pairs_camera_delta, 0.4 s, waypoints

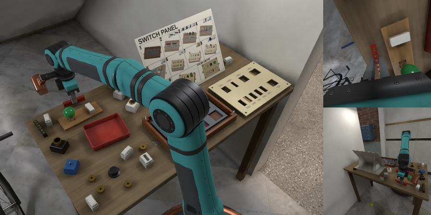R -368 -36 1168, -2 69 72, 52 62 -58, 13. Base. Camera 1710, 2 -69 -72

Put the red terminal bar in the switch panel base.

position x=+86 y=-16 z=-53 rotation rx=+0.0 ry=-0.7 rz=-0.8 grip=-6
